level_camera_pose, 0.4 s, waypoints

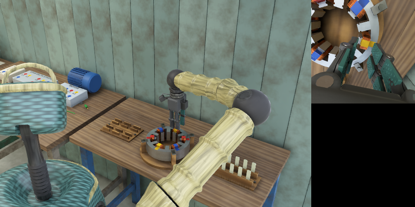R 93 879 1350, 4 100 4, 56 -5 83, 31. Camera 1007, 0 50 87, 100 1 0
R523720588504600504556495583031

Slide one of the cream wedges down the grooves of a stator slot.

R543714556501600501556499583031
